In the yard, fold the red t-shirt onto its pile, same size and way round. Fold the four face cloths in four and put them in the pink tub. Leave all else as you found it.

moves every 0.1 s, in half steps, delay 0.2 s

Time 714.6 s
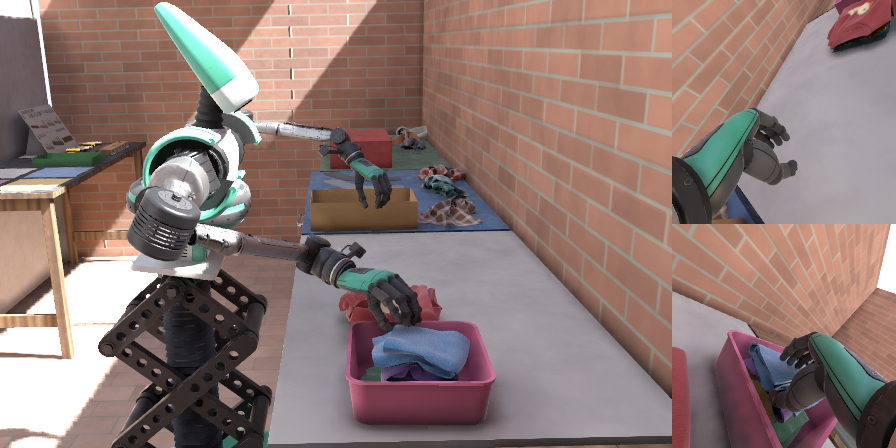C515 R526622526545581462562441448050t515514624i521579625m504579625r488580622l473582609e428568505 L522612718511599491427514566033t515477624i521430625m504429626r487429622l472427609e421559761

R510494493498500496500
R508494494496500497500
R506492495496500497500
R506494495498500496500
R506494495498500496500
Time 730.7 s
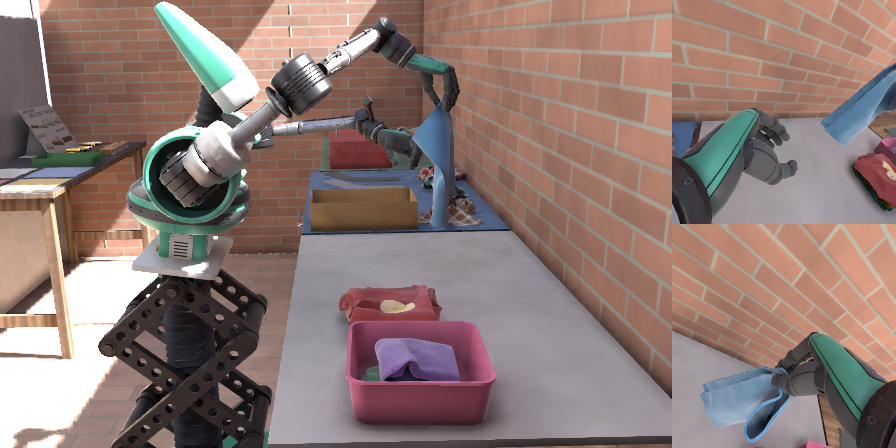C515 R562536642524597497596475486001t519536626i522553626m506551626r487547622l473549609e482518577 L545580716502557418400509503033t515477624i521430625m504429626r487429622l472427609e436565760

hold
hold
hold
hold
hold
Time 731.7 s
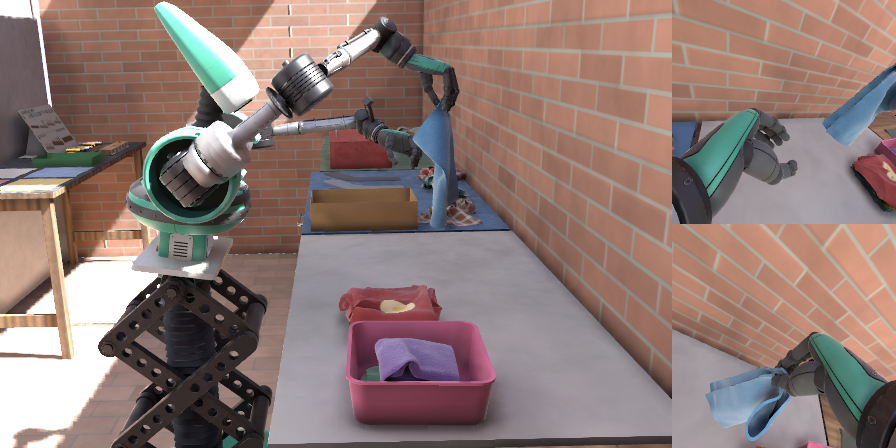C515 R562536642524597497596476486001t519536626i522553626m506551626r487547622l473549609e482518577 L545580715502557418400509504033t515477624i521430625m504429626r487429622l472427609e436565760

hold
hold
hold
hold
hold
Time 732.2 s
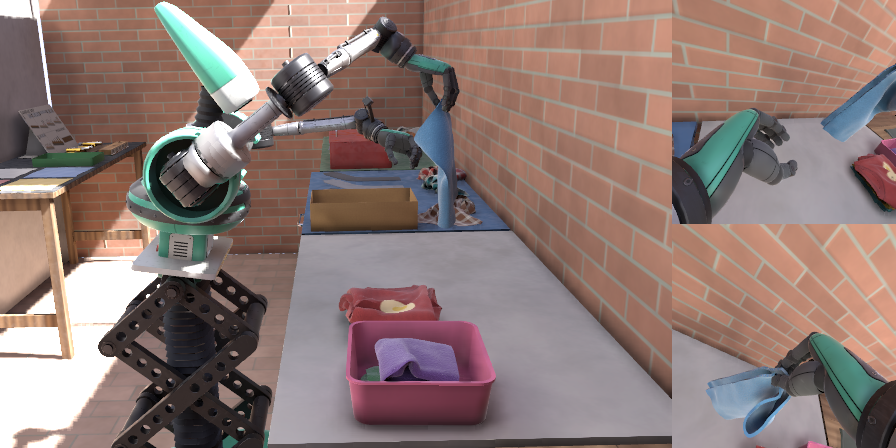C515 R562536642524597497596476486001t519536626i522553626m506551626r487547622l473549609e482518577 L545580715502557418400509504033t515477624i521430625m504429626r487429622l472427609e436565760

hold
hold
hold
hold
hold
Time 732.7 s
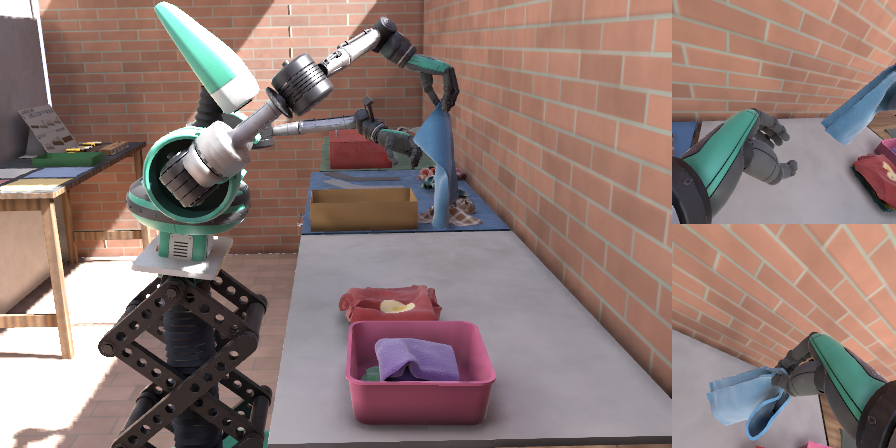C515 R562536642524597497596476486001t519536626i522553626m506551626r487547622l473549609e482518577 L545580715502557418400509504033t515477624i521430625m504429626r487429622l472427609e436565760

hold
hold
hold
hold
hold
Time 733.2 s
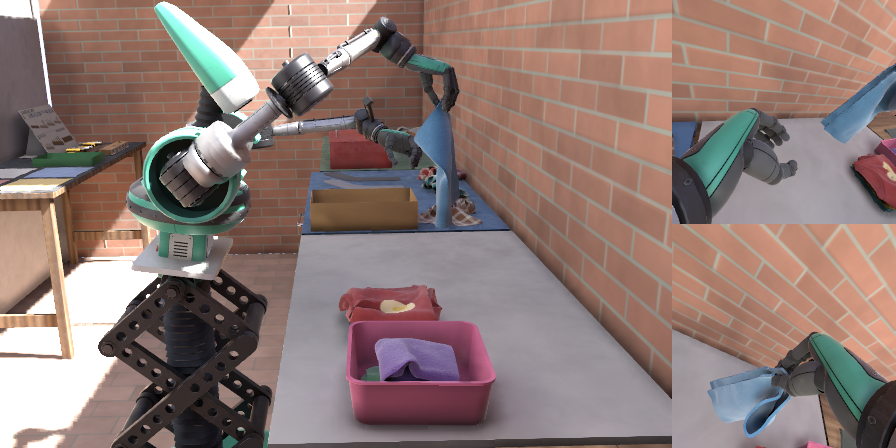C515 R562536642524597497596476486001t519536626i522553626m506551626r487547622l473549609e482518577 L545580715502557418400509504033t515477624i521430625m504429626r487429622l472427609e436565760

hold
hold
hold
hold
hold
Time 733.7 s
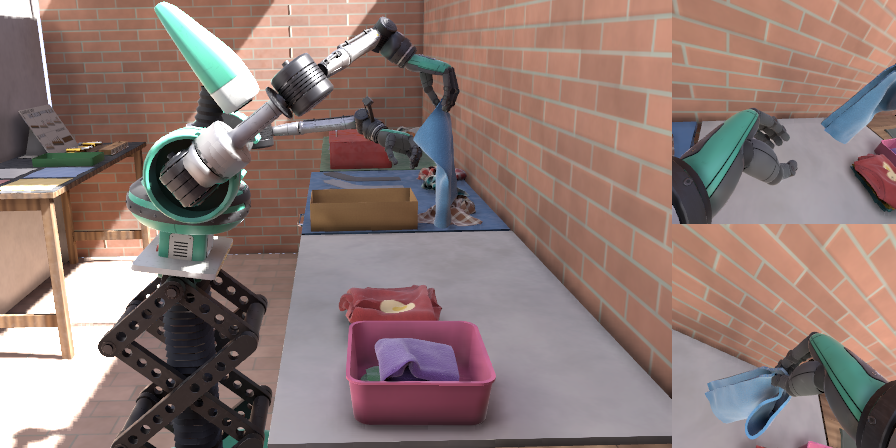C515 R562536642524597497596476486001t519536626i522553626m506551626r487547622l473549609e482518577 L545580715502557418400509504033t515477624i521430625m504429626r487429622l472427609e436565760

hold
hold
hold
hold
hold
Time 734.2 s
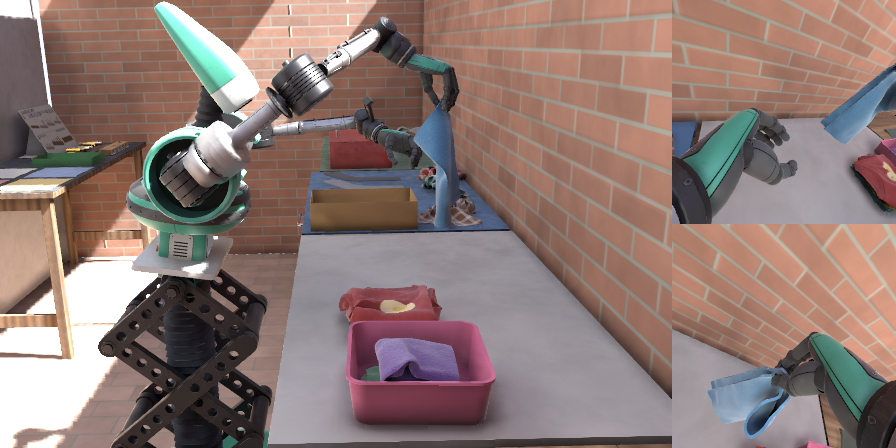C515 R562536642524597497596476486001t519536626i522553626m506551626r487547622l473549609e482518577 L545580715502557418400509504033t515477624i521430625m504429626r487429622l472427609e436565760

hold
hold
hold
hold
R496498500500496500500 L500502491498500501500t500502500i500498500m500498500r500497500l500497500
R492498502500490500500 L502504481495500504500t500506500i500494500m500494500r500493500l500493500
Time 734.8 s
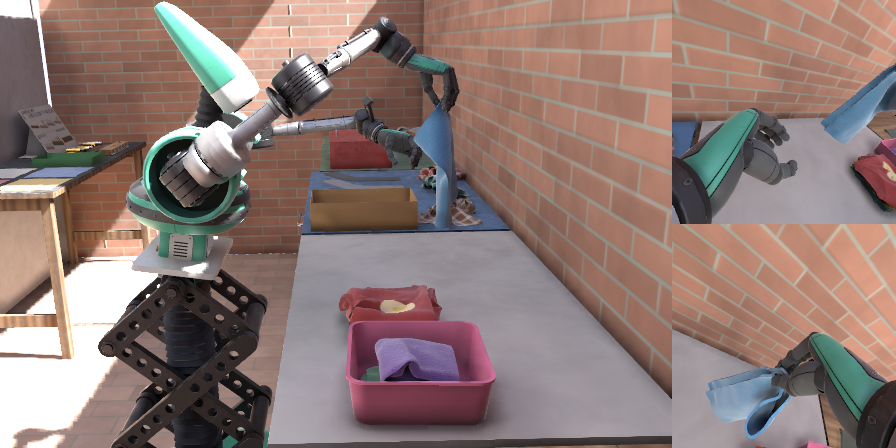C515 R562536642524597497596476486001t519536626i522553626m506551626r487547622l473549609e482518577 L545580715502557418400509504033t515477624i521430625m504429626r487429622l472427609e436565760

R489498501500484500500 L503506470494500505500t500506500i500494500r500494500
R489500501500480500500 L505506464494500505500
R487500500500478500500 L508506461492500506500
R486500503500478500500 L507506459493500508500
R486498503500478500500 L506508457493498508500
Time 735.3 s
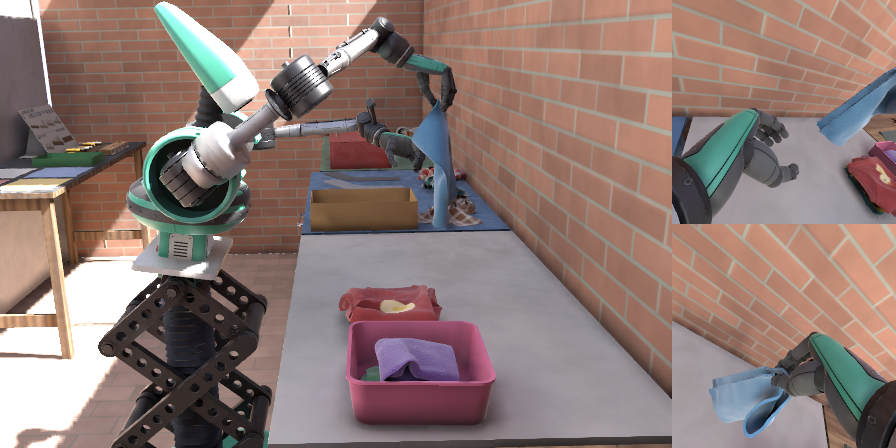C515 R560536642524597500597476498001t519536626i522553626m506551626r487547622l473549609e482519573 L546581709500554416400506503044t515483624i521423625m504423626r487423622l472421609e438566760

R487498502500478500500e498504472 L506508457492498506500
R487498502500476500500e498504472 L506508457490498507500
R487500502500476500500e498506474 L504506458490500507500
R487500502501476502500 L505506460493500508500
R486500503501478502500 L506508457493500508500
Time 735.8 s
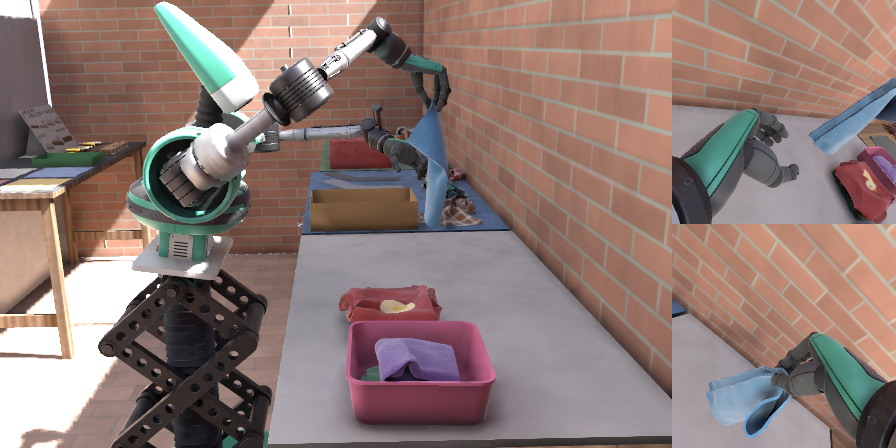C515 R556536643524597504595475518001t519536626i522553626m506551626r487547622l473549609e482520566 L547583698498547412400499502045t515483624i521423625m504423626r487423622l472421609e441568759

R487498502500478500500 L507506459492498506500
R487498502500478500500 L506508462492498506500
R489498501500482500500 L504506467494500505500
R489498501500484500500 L504504471495500504500e512498497
R492500502500488500500 L503504479495500504500
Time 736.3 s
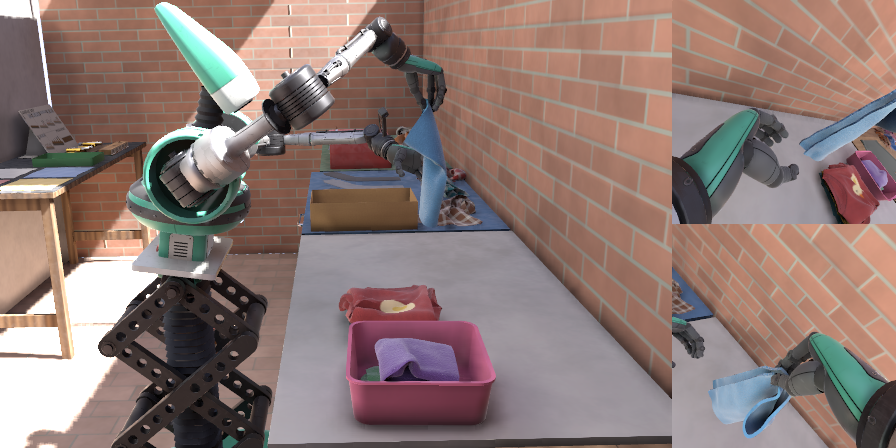C515 R553536644522597509590476537000t520536626i522553627m506550625r487547622l473549609e482523560 L549585687495540409400493502045t515483624i521423625m504423626r487423622l472421609e446571758

R494500501503490501500 L501502484
L500502491
R499498498500498500500
R500498500
hold
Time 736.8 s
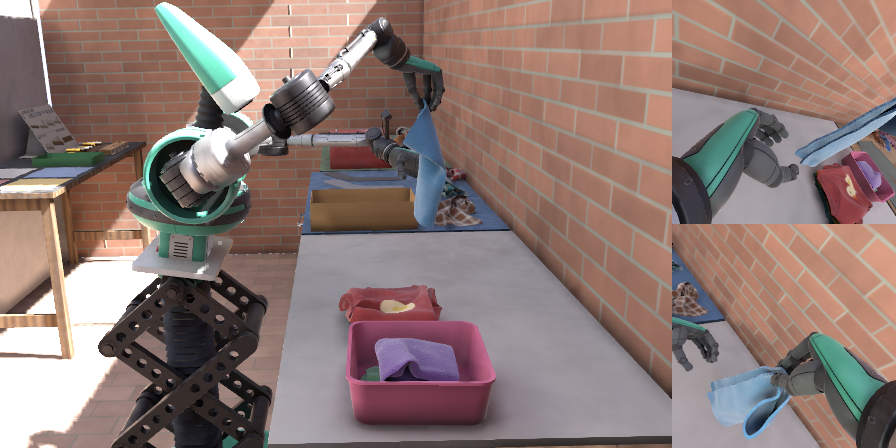C515 R552536644522597512586475544000t520536626i522553627m506550625r487547622l473549609e483525557 L549586683494538408400490502045t515483624i521423625m504423626r487423622l472421609e448571757

hold
hold
hold
hold
hold
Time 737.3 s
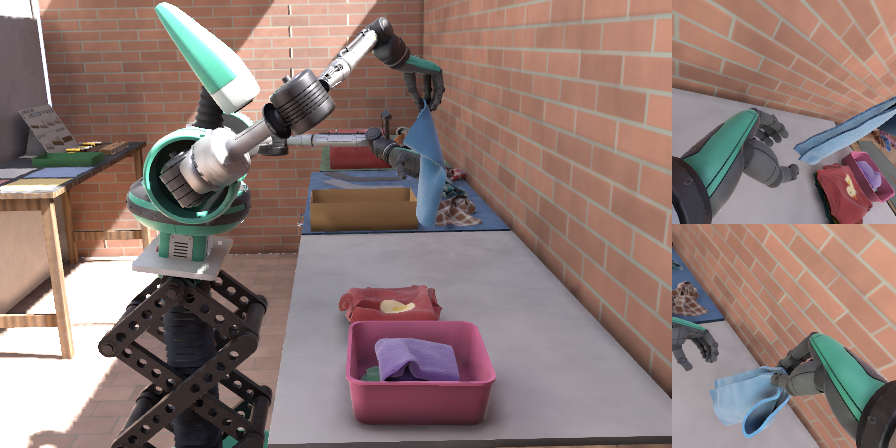C515 R552536644522597512586475544000t520536626i522553627m506550625r487547622l473549609e483525557 L549586683494538408400490502045t515483624i521423625m504423626r487423622l472421609e448571757

hold
hold
hold
hold
hold
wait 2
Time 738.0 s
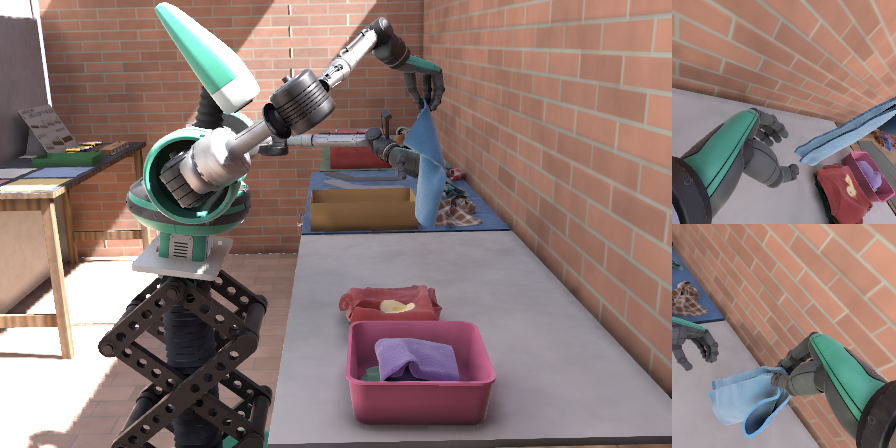C515 R552536644522597512586475544000t520536626i522553627m506550625r487547622l473549609e483525557 L549586683494538408400490502045t515483624i521423625m504423626r487423622l472421609e448571757

hold
hold
hold
L501502493499494498500
L504506485501490497500
L505510478502488495500
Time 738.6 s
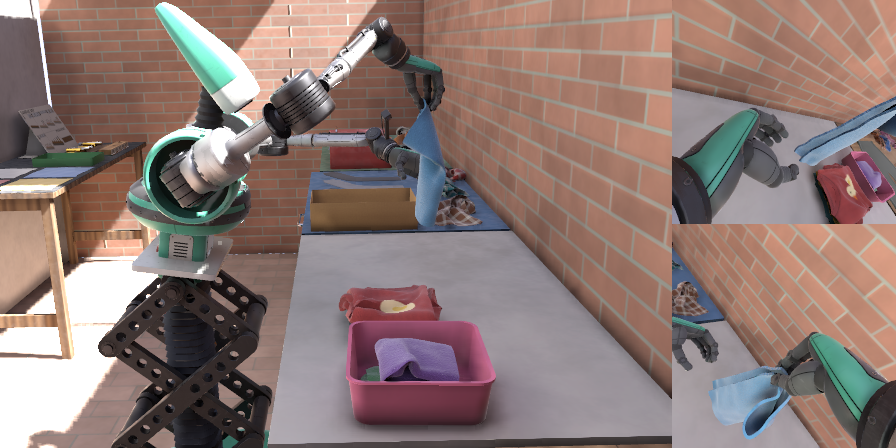C515 R552536644522597512586475544000t520536626i522553627m506550625r487547622l473549609e483525557 L550586683494538408400491502045t515483624i521423625m504423626r487423622l472421609e448571757

L504510471501486493500
L502514468501484493500
L502514468501484493500
L502512468504486494500
L501512466502486495500
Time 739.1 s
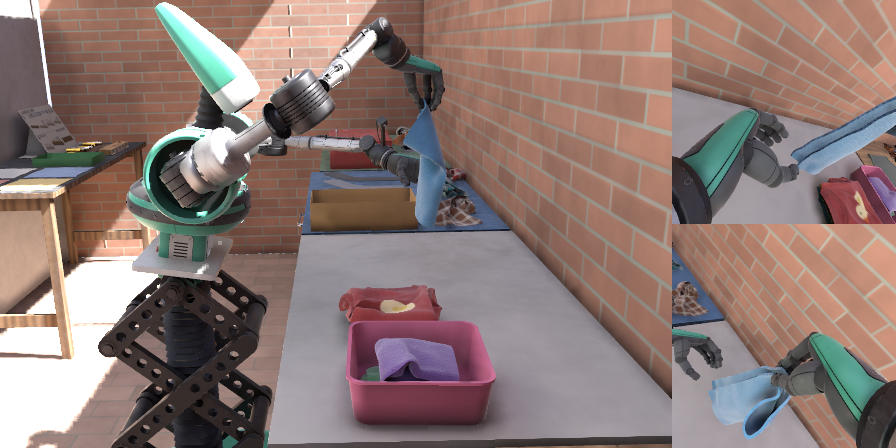C515 R552536644522597512586475544000t520536626i522553627m505550625r487547622l473549609e483525557 L551589676508539408401496490045t515483624i521423625m504423626r487423622l472421609e448571757

L499512465502486495500
L496514464502488495500
L496512464502488495500
L497514466500490496500
L496512469500490496500
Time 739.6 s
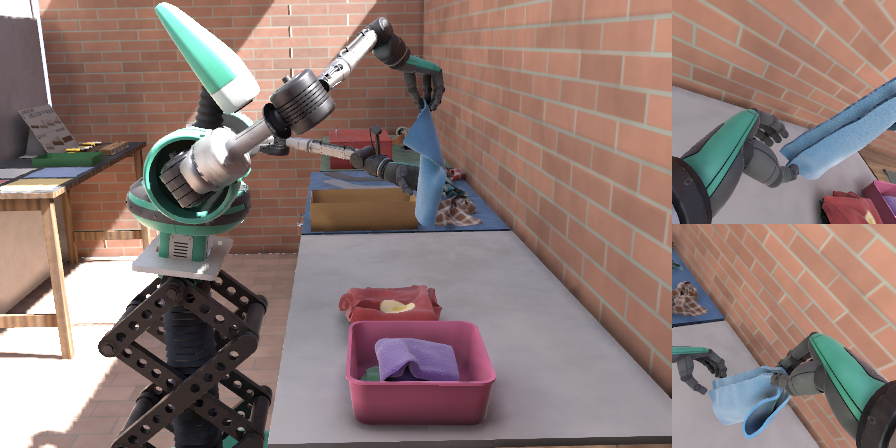C515 R552536644522597512586475544000t520536626i522553627m505550625r487547622l473549609e483525557 L551592667520540410402501479045t515483624i521423625m504423626r487423622l472421609e450570756

L496508473500492496500
L497506479501494497500
L497504486499496498500
L498502492
hold
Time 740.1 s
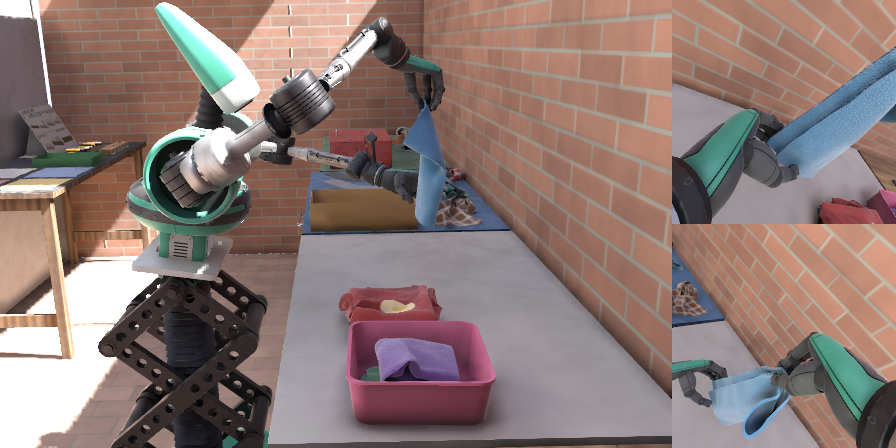C515 R552536644522597512586475544000t520536626i522553627m505550625r487547622l473549609e483525557 L551595660528539412404504472045t515483624i521423625m504423626r487423622l472421609e452577754

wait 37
Lt500497500i500502500m500503500r500502500l500501500
Lt500494500i500505500m500506500r500505500l500504500
Lr500505500
Lt500496500i500505500m500506500r500505500l500504500
Lt500496500i500505500m500506500r500505500l500504500
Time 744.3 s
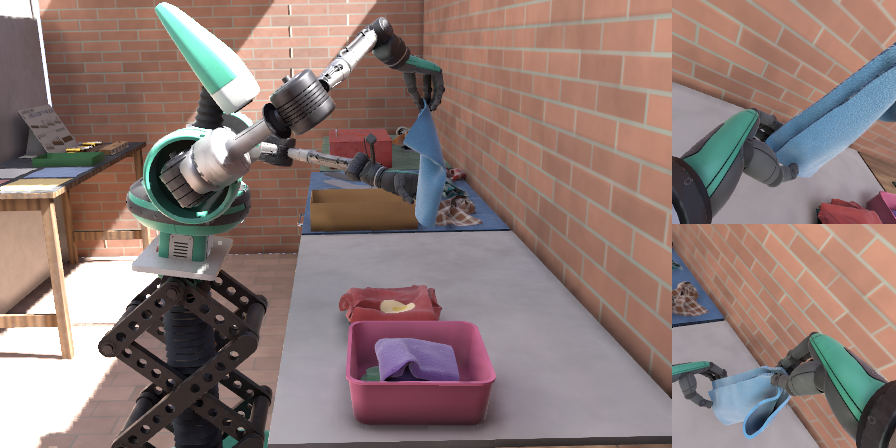C515 R552536644522597512586475544000t520536626i522553627m505550625r487547622l473549609e483525557 L551595660528539412404504471040t515480624i521425625m504426626r487425622l472422609e453578754

Li500505500m500506500r500505500l500504500
Lt500496500i500505500m500506500r500505500l500505500
Lt500496500i500505500m500506500r500505500l500505500
Lt500496500i500505500m500506500r500505500l500505500
Lt500496500i500505500m500506500r500505500l501506500
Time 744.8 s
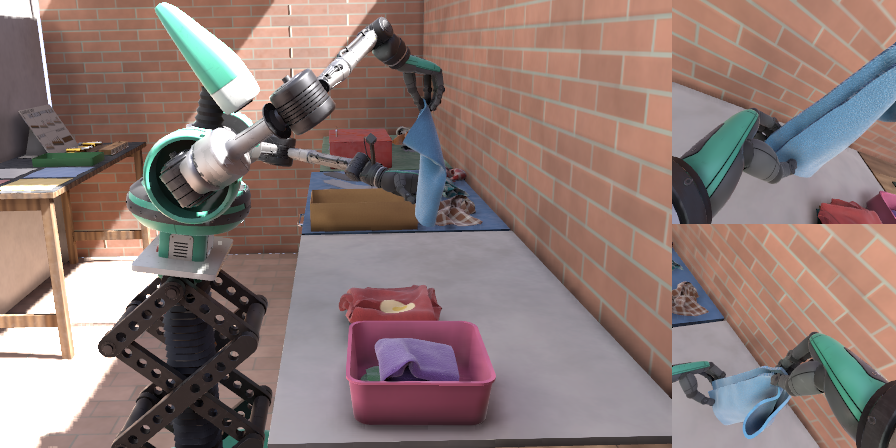C515 R552536644522597512586475544000t520536626i522553627m505550625r487547622l473549609e483525557 L551595660528539412404504471025t515474624i521433625m504435626r487433622l472429609e453578754

Lt500496500i500505500m500506500r500505500l501506500
Lt500496500i500505500m500506500r500505500l500506500
Lt500496500i500505500m500506499r500505500l500506500
Lt500495500i500506500m500506499r500505500l500506500
Lt500495500i500506500m500506500r500505500l500506500
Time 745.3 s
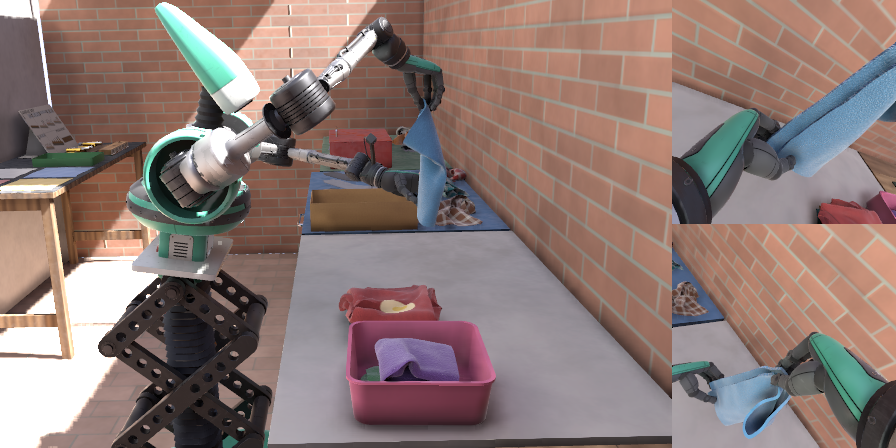C515 R552536644522597512586475544000t520536626i522553627m505550625r487547622l473549609e483525557 L551595660528539412404504471011t515468624i521441626m504445626r487441622l473438610e453578754

Lt500495500i500506500m500505500r500506500l500506500
Lt500493500i500507499r500506500l500506500
Lt500494499r500506500l500506500
Lt501481494i499510496m501507497
Lt503467486i498518492m501511494
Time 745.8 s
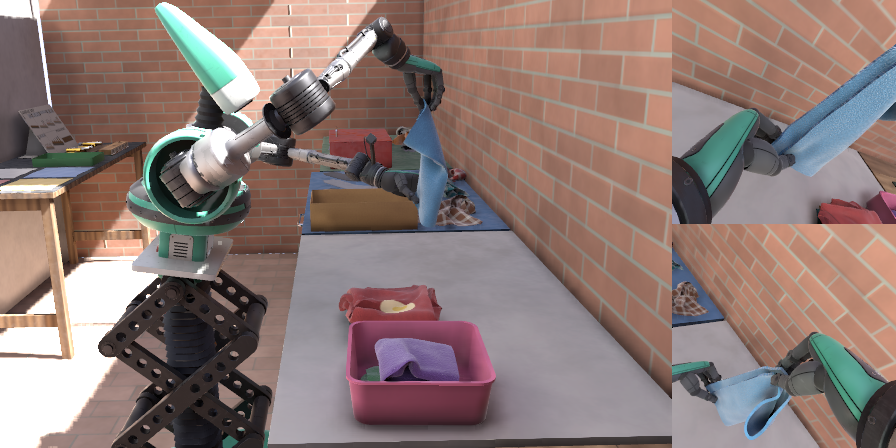C515 R552536644522597512586475544000t520536626i522553627m506550625r487547622l473549609e483525557 L551595660528539412404504471003t515467626i521447626m504450627r487449622l472447610e453578754

Lt505457478i497524489m502514492
hold
hold
hold
hold
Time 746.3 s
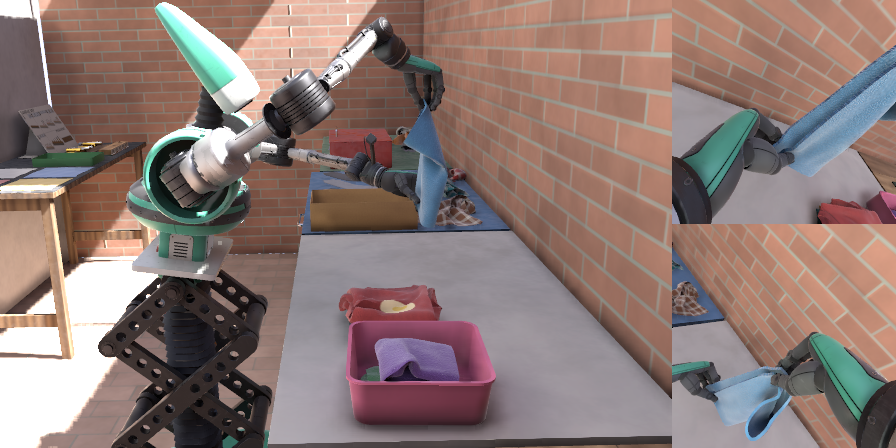C515 R552536644522597512586475544000t520536626i522553627m506550625r487547622l473549609e483525557 L551595660528539412404504471000t515465626i521449626m502451626r487453622l472451610e453578754

hold
hold
R494506496501502502500 L495502507506502499500
R490516494502502504500 L490504516512504501500
R486524489502502504500 L485506525516504501500
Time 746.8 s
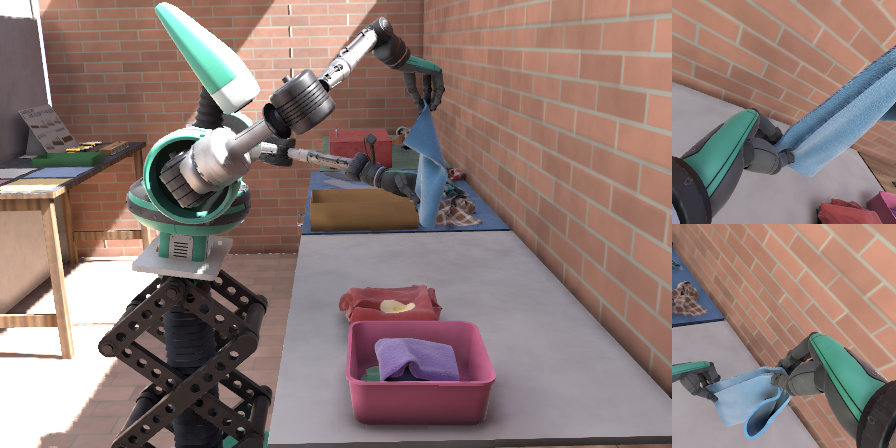C515 R552536644522597512586475544000t520536626i522553627m506550625r487547622l473549609e483525557 L551595660528539412404504471000t515465625i521449626m502451626r487453622l472451610e453578754

R481528489504502505500 L484506530518506500500
R479530488505502506500e493508472 L483508533521508501500
R479534488505502506500e494508474 L481506534522510500500
R480536487503502507500e494510474 L480506532522510500500
R480538490503502507500 L480506532522510500500
